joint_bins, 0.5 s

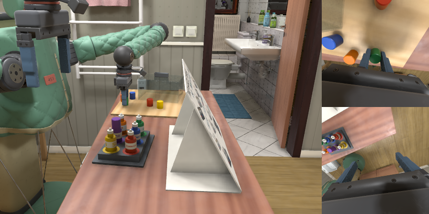R joints 11 113 6 99 116 -102 11, 557 -684 318, 0 0 -100, 0 -100 0, 110. L joints 104 33 -96 134 99 -83 105, 486 5 29, 0 0 -100, 8 -100 0, 28. Torso joints 468. Camera 882 -1206 453, -18 93 -34, 98 19 1

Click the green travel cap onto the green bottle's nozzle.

128 128 128 128 128 128 128 255 139 95 135 100 129 123 134 42 128
